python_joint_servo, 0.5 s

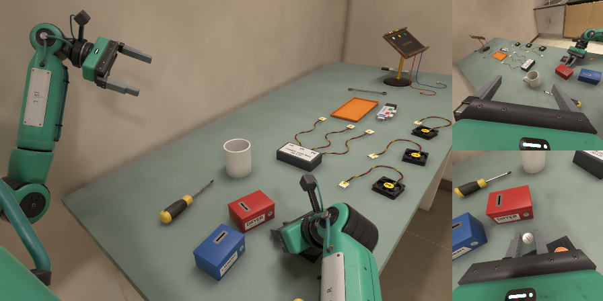R joints 7 33 -15 96 -106 62 -56, 566 -231 815, 35 69 -64, 89 -46 -1, 27. L joints 27 5 8 119 -126 98 -57, 602 168 1131, 53 -72 -44, -84 -36 -41, 110. Torso joints 714. Camera 119 -414 1320, 70 50 -51, 54 -84 -8
right.servo_j([0.128, 0.573, -0.258, 1.675, -1.858, 1.078, -0.977])
right.gripper.move(0.027)
left.servo_j([0.474, 0.079, 0.143, 2.074, -2.201, 1.711, -1.003])
left.gripper.move(0.110)
torso.move(0.714)

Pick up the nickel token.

right.servo_j([0.128, 0.572, -0.263, 1.676, -1.866, 1.079, -0.966])
right.gripper.move(0.020)
left.servo_j([0.475, 0.079, 0.142, 2.074, -2.201, 1.711, -1.003])
